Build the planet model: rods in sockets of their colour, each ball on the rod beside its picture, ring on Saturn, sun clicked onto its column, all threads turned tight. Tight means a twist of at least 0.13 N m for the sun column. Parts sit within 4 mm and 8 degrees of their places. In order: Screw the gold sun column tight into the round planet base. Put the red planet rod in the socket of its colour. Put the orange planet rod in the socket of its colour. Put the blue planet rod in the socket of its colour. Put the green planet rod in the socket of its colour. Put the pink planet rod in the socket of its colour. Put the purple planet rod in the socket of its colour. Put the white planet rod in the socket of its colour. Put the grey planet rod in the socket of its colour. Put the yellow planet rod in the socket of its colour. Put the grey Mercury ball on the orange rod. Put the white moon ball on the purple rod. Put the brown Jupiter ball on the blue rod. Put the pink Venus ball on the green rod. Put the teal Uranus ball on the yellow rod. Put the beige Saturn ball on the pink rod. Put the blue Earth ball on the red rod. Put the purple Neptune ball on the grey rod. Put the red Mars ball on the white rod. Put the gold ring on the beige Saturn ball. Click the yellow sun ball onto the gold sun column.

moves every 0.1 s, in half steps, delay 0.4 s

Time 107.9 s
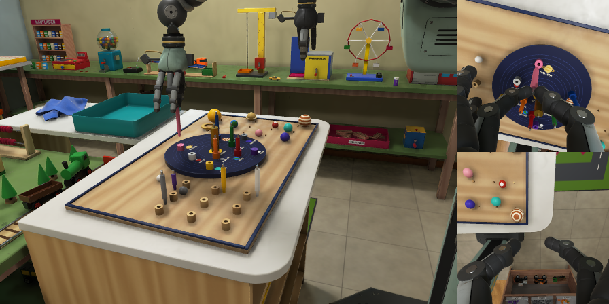C524 R563548563499600499529501596031t500475645i523602629m500523646r477602629e632465585 L462567494497600491528509595001t500511645i523422645m500492646r477422645e517475445

L501500494500500500500
hold
hold
L504512499502500498500
L504526499e497534505
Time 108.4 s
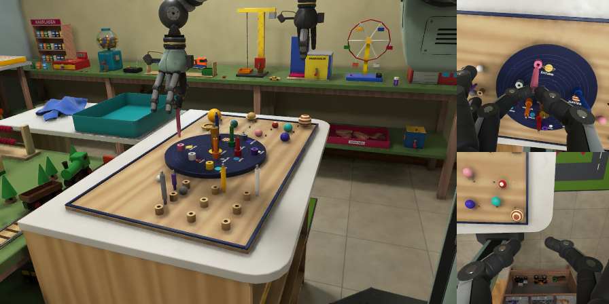C524 R563548564499600499529501596031t500475645i523602629m500523646r477602629e632465585 L462568494496600492539509592001t500511645i523422645m500492646r477422645e517476445

L503526497502500498500e500540508
L501518496e502532509
L501510496e501518506
L503506495e503516507
L503506495e504520509
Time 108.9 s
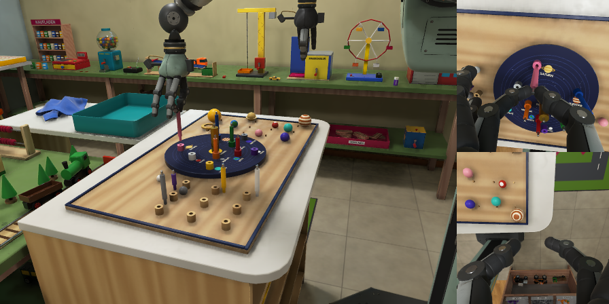C524 R563548563499600499529501596031t500475645i523602629m500523646r477602629e632465585 L463571494497600492539508592001t500511645i523422645m500492646r477422645e516479445

L503510497e504516509
L503506497e507510508
Le503510507
hold
L503500495
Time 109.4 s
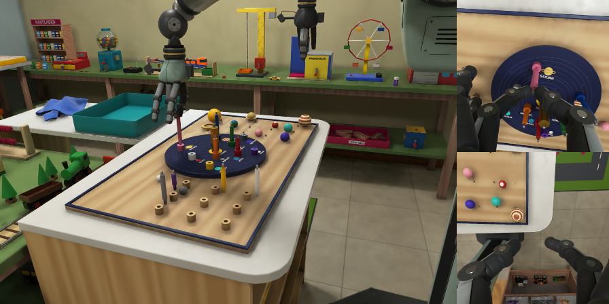C524 R563548563499600499529501596031t500475645i523602629m500523646r477602629e632465585 L462575494498600493539507592001t500511645i523422645m500492646r477422645e516483445

Lt500492496m500510496
L503506495t500491496m500511495
L503510495498500498500
L503512495
L505514497
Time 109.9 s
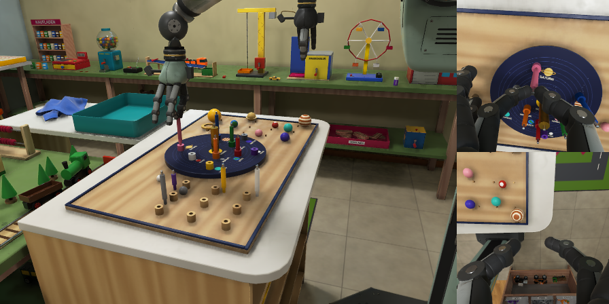C524 R563548563499600499529501596031t500475645i523602629m500523646r477602629e632465585 L462576494498600493539508592001t500511644i523422645m500492646r477422645e516484445

L505514497
L505514495
L505518495
L505522495
L505522495t500493497m500513495
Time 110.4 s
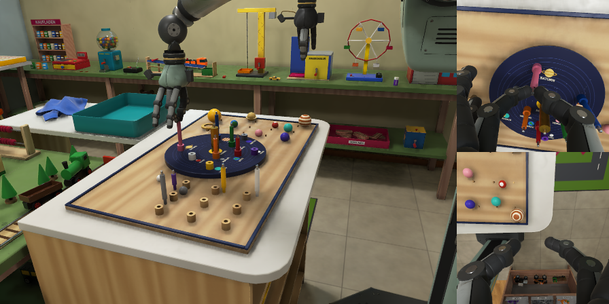C524 R563548564499600499529501596031t500475645i523602629m500523646r477602629e632465585 L462578494499600492539508592000t500510644i523422645m500492646r477422645e517487447

Lt500494498m500512496
Lt500496499i500496498m500509498r500497498
Li500493497r500494497
Lt500497499i500495498m500506499
L505512495t500499500i500501500m500502500r500500501
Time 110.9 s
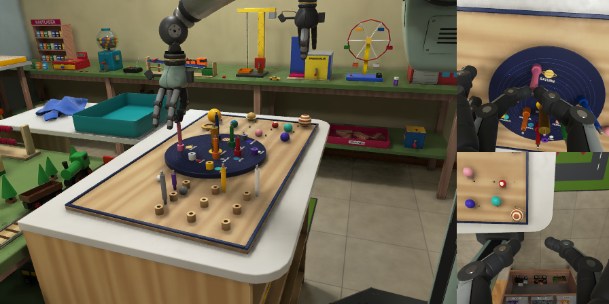C524 R563548563499600499529501596031t500475645i523602629m500523646r477602629e632464585 L462579494498600492539508592000t500509644i523422645m500491645r477422645e517488448

L503502495t500501500i500505502m500500501r500504502
L503500495500500498500m500499500
Lt500501500
Lt500501500m500499499
L505496495t500504500m500497499
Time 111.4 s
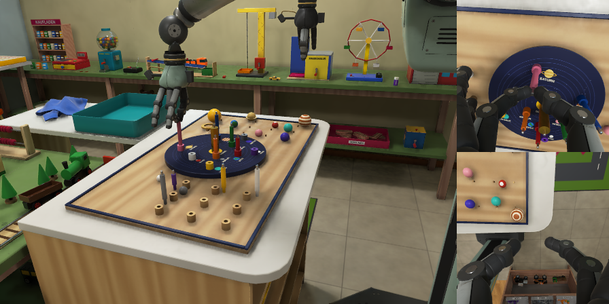C524 R563548563499600499529501596031t500475645i523602629m500523646r477602629e632465585 L462578494498600492539508592001t500510644i523419643m500491645r477418643e517488448

L503486495
L504472493500498500500t500504500m500498500
L505462478500486500500t500503501i500490495m500498501r500489494
L506458462500472500500t500503501i500486492m500498502r500486492
L505470450500466500500i500482490m500498501r500486492
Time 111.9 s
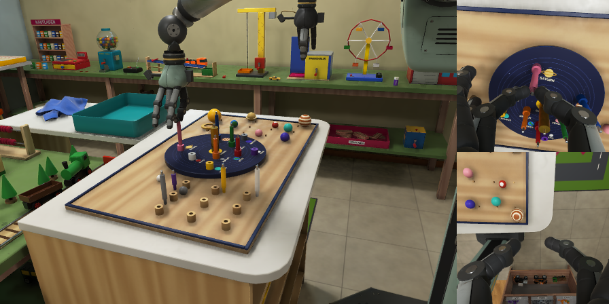C524 R563548563499600499529501596031t500475645i523602629m500523646r477602629e632465585 L462578494499600492539508592006t500512644i523422645m500489645r477422645e517487447

L505488446500466500500i500485490m500498501r500487491
L505500446500466500500i500490492r500489492
L505504446500468500500i500495495r500491493
L507508448500468500500
L505510448500466500500i500495496
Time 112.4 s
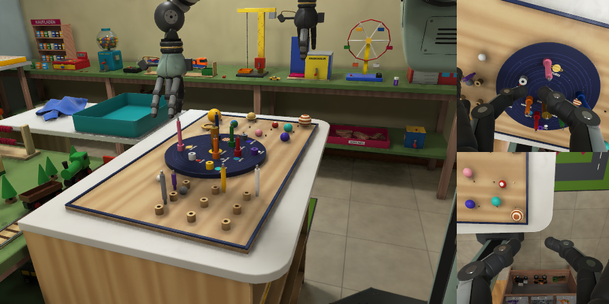C524 R563548563499600499529501596031t500475645i523602629m500523646r477602629e632465585 L463570487500600492520508598013t500516644i523406636m500486646r477408638e512479439

L505512448500466500500
L505514446500466500500r500499499
L505514448500466500500i500497497e488498459
L503514447500466500500
L505514450500468500500i500498498
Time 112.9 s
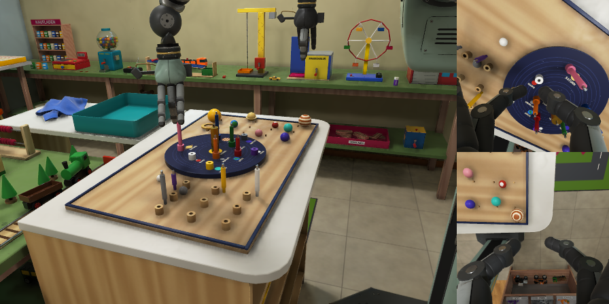C524 R563548564499600499529501596031t500475645i523602629m500523646r477602629e632465585 L463572473502600492489508599014t500517645i523401633m500485646r477398630e504477423

L505518448500468500500i500497497
L505518448498466500500
L503518447498466500500
L505520450500468500500
L505522450500468500500
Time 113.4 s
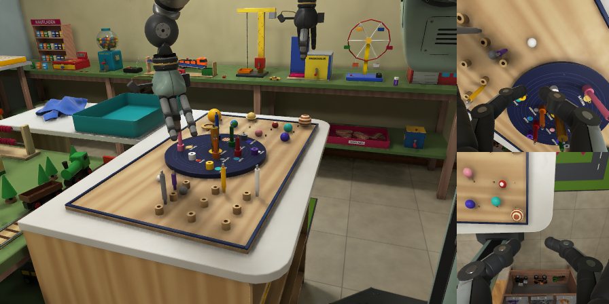C524 R563548564499600499529501596031t500475645i523602629m500523646r477602629e632465585 L464576460504600493458508591014t500517645i523400632m500485646r477397629e500477408

L504522452500468500500
L503524458500472500500
L503524468500478500500
L502520480500484500500
L502512490
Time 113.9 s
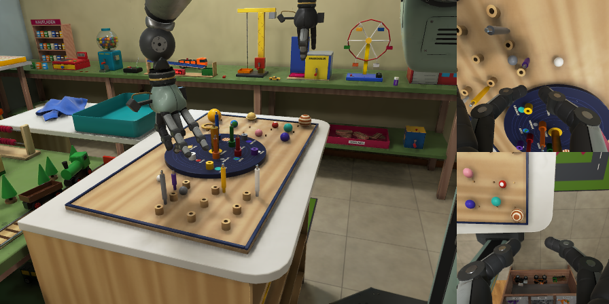C524 R563548563499600499529501596031t500475645i523602629m500523646r477602629e632465585 L465582446506600494432509573014t500517645i523400631m500485646r477397629e498482395

hold
hold
hold
hold
hold
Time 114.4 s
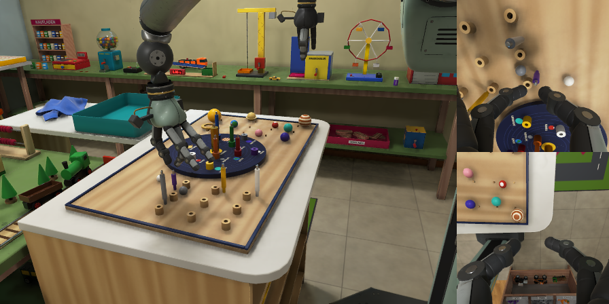C524 R562548563499600499529501596031t500475645i523602629m500523646r477602629e632465585 L465587441507600495422509562014t500517645i523400631m500485646r477397629e498486388

L500500500
L500500502
hold
L502498498
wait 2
L500506498
L503516497
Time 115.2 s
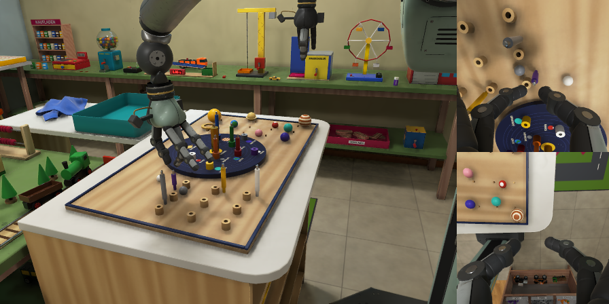C524 R563548563499600499529501596031t500475645i523602629m500523646r477602629e632465585 L465587441507600495422509562014t500517645i523400631m500485646r477397629e498486389

L503524497
L500524498
L502518498
L502510498
L502504498
hold
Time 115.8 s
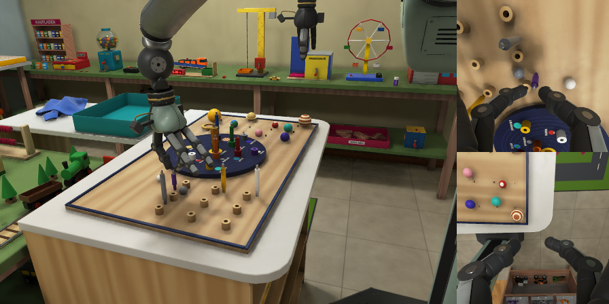C524 R563548563499600499529501596031t500475645i523602629m500523646r477602629e632465585 L465591441507600495422509562014t500517645i523400631m500485646r477397629e498488389

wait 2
Lt500497500i500498498m500503500
Lt500496500m500505500
hold
Lt500496500i500497497m500505500
Lt500496500m500505500
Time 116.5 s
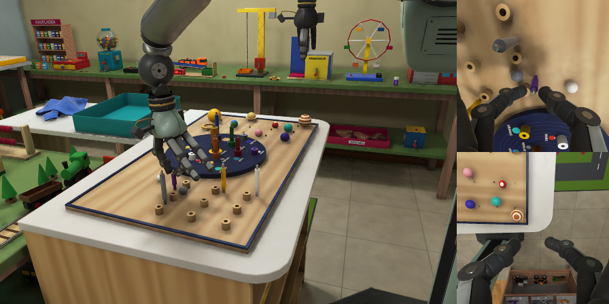C524 R563548563499600499529501596031t500475645i523602629m500523646r477602629e632465585 L465594441507600495422509562014t500517645i523400631m500485646r477397629e498489390

Lt500496500m500505500
Lt500500501m500501500
Lt500498499i500497497m500505498r500501501
Lt500494497i500501500m500510495r500506505
Li500504503
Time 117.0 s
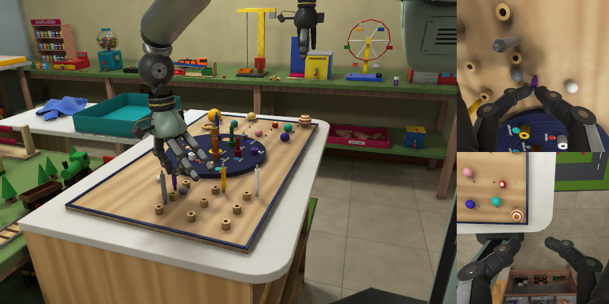C524 R563548563499600499529501596031t500475645i523602629m500523646r477602629e632465585 L465593441507600495422509562003t500512645i523401632m500491647r477397629e498489390

L504486499t500493497i500506504m500510495r500506505
L506462501i500504503m500510496r500506505
L521444515i500502502r500506505
L546442534r500507505e503456513
L563450550r500507505e504452528
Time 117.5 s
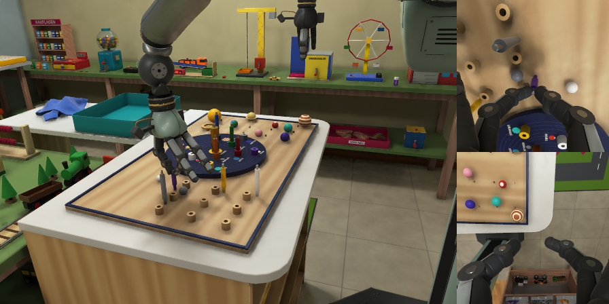C524 R563548563499600499529501596031t500475645i523602629m500523646r477602629e632465585 L465593441507600495422509562001t500511645i523406637m500492646r477402633e498489390

L572464556i500501500r500504503
L577476559i500502501r500504502
L577482561i500503502r500501500e505478546
L577484561i500505503e507476555
L579486562i500504502r500503502e507488555
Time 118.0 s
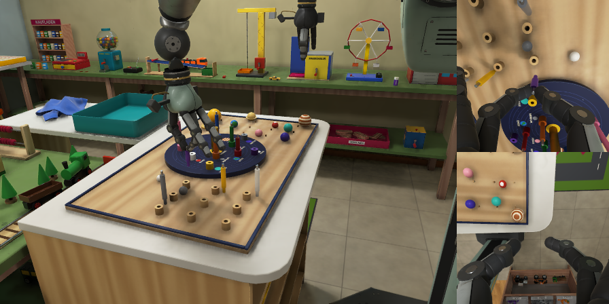C524 R563548563499600499529501596031t500475645i523602629m500523646r477602629e632465585 L475580450506600495422508562001t500511644i523411640m500492646r477411640e499480391

L579490560i500502501r500505503
L577492561i500501500
L575496559i500502501r500502501
L570500554
L558506543i500503501r500501500
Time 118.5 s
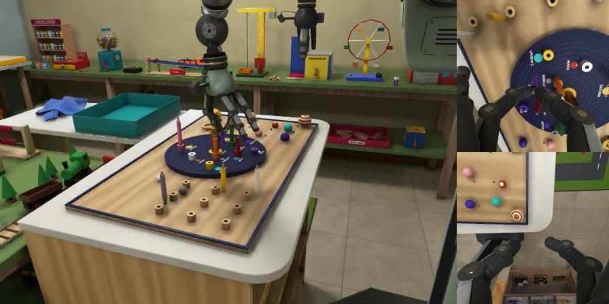C524 R563548564499600499529501596031t500475645i523602629m500523646r477602629e632465585 L496576467506600494422508562001t500511644i523416643m500492646r477414641e500475402

L539514529
L521516515
L507514504i500503501r500503501
L502510498
Lr500503501
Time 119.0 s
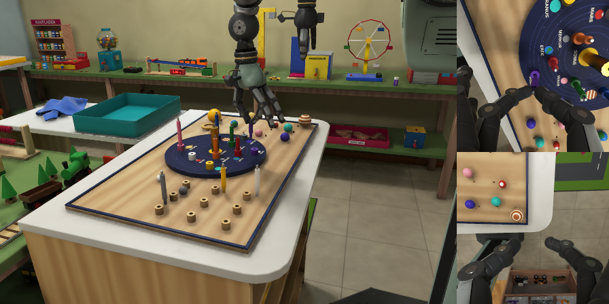C524 R563548564499600499529501596031t500475645i523602629m500523646r477602629e632465585 L513576480506600494422509562001t500511644i523418644m500492646r477417643e502477417

L501500496
hold
hold
hold
L500512498
L500526498
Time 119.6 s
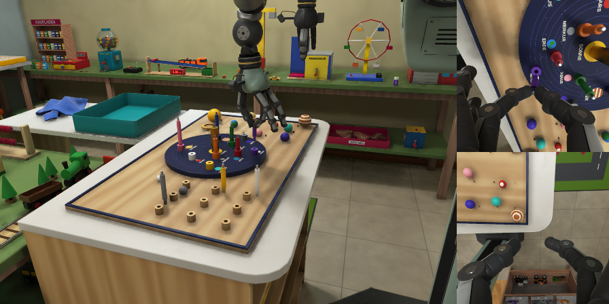C524 R563548563499600499529501596031t500475645i523602629m500523646r477602629e632465585 L516580483507600495422509562001t500511644i523422645m500492646r477422645e503480419

L503526497
L503518497
L500510498
L500506498
L500508498
L501510496
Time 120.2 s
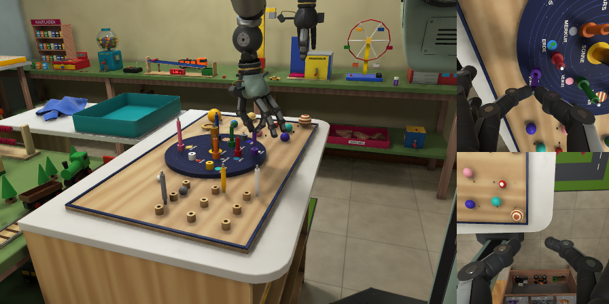C524 R563548563499600499529501596031t500475645i523602629m500523646r477602629e632465585 L516584483507600494422509562001t500511644i523422645m500492646r477422645e503482420

L503506497
hold
hold
hold
L500504498t500492497m500512495
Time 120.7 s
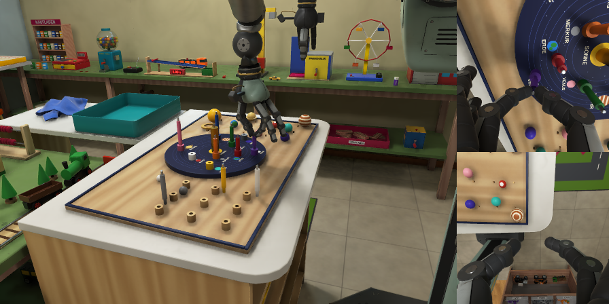C524 R563548563499600499529501596031t500475645i523602629m500523646r477602629e632465585 L516587483507600495422509562001t500511644i523422645m500492646r477422645e503484420

L501510496
L501514496
L501514496
L501514496
L501514496e503502507
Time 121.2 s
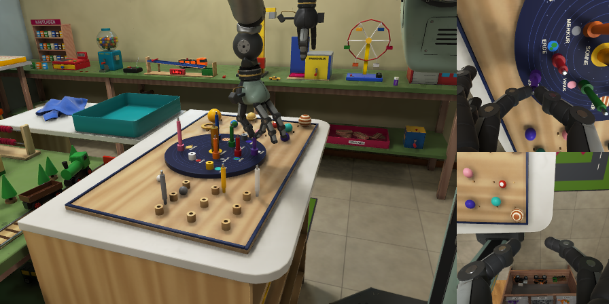C524 R563548563499600499529501596031t500475645i523602629m500523646r477602629e632465585 L516588483507600495422509562001t500511644i523422645m500492646r477422645e503485421

L503518497e501504506
L503522497m500513495
L501524494t500496498i500498499m500508497r500498499
L501522494t500496499i500494498r500495498
Li500492496r500493497
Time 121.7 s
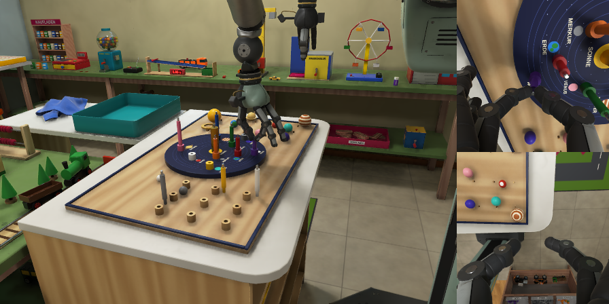C524 R563548563499600499529501596031t500475645i523602629m500523646r477602629e632465585 L516590483506600495422508562000t500510644i523422645m500492646r477422645e503485421

Li500493496r500493496
L503518495t500497499i500497498m500507499r500496498
L503508497t500499500i500501501m500502500r500501501
L501498496t500501500i500504502m500500501r500504502
L501496496m500499500
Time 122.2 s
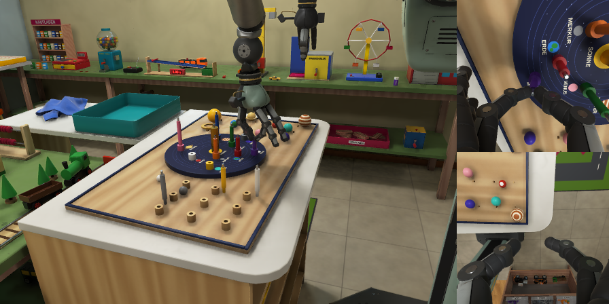C524 R563548563499600499529501596031t500475645i523602629m500523646r477602629e632465585 L516590483507600495422508562001t500510644i523417643m500492645r477418643e503485421

Lt500501500
L503496497t500502500m500499499
L503492497t500503500m500498499
L500482498t500503500
L501472494
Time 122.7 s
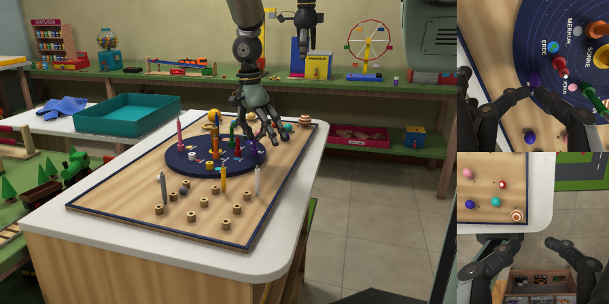C524 R562548564499600499529501596031t500475645i523602629m500523646r477602629e632465585 L516590483507600494422509562003t500511644i523418643m500490646r477418643e503485421

L501464465t500503500i500492496m500498501r500491495
L498458432i500485491m500497501r500487493
L496464411t500503501i500484490r500487492
L498476403i500488491m500498501r500487491
L498484402i500492494m500498501r500491493
